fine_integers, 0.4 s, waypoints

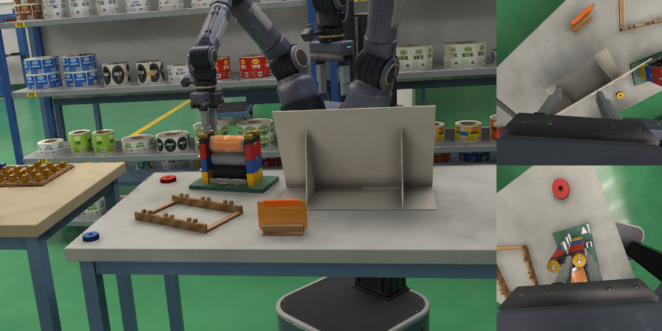R 485 -113 177, 0 0 -100, -95 -30 0, 26. L 427 373 323, 0 0 -100, -1 -100 0, 66. Base. Camera 1567 1494 565, -58 -77 -26, -78 62 -8
48467,-11271,17662,25349,-18533,-41,2560,42702,37313,32315,31397,-92,-1,6647,0,0,0

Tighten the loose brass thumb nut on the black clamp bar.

48477,-11243,17693,25600,-18137,-50,0,42714,37333,32297,31396,-93,-3,6647,-12,4,1
